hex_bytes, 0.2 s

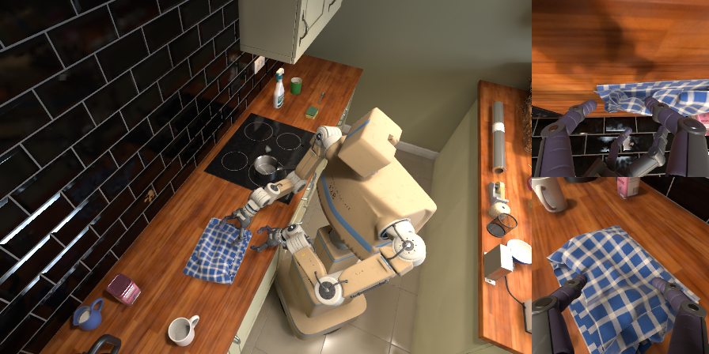R -144 1168 634, -64 64 -42, -56 0 83, 90, tips 0 -54 146, 0 53 146. L -11 1202 634, -68 68 26, -35 0 -94, 66, tips 0 42 146, 0 -41 147. Camera 2165, 2 77 64, 100 -3 0

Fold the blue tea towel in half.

7FF80880380080080049880080080080080080077181E8E27998457AF6E7800800800800800800
